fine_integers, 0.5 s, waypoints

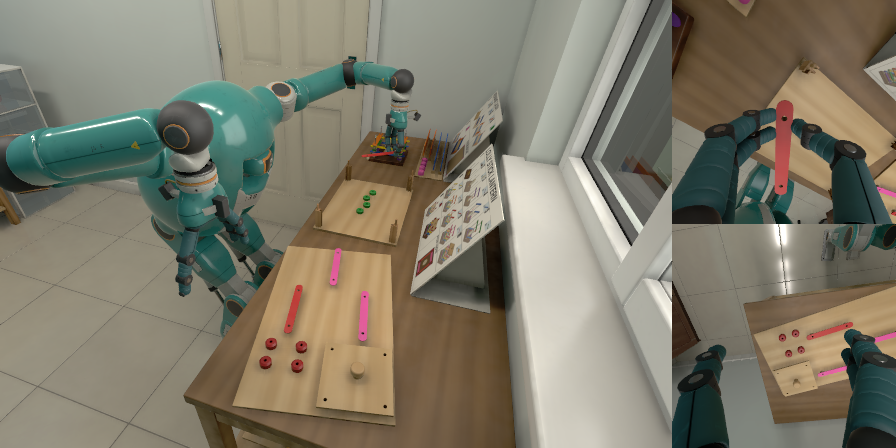R 365 -471 251, 0 0 -100, 0 100 0, 126, tips 0 -75 146, 12 74 147, -12 74 147. L 481 344 155, 1 0 -100, 62 -78 1, 14, tips 0 16 145, 12 -15 147, -12 -15 146. Base. Camera 735 -842 666, -30 76 -57, 92 38 3
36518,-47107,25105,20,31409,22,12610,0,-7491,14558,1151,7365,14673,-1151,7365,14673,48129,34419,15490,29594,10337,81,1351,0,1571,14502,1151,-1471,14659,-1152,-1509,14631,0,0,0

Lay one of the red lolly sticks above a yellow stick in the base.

36534,-47099,25070,20,31414,3,12610,0,-7487,14560,1152,7360,14675,-1152,7360,14675,43947,53375,15423,31327,2139,87,0,0,789,14243,1152,-781,14441,-1151,-1001,14478,1,4,0
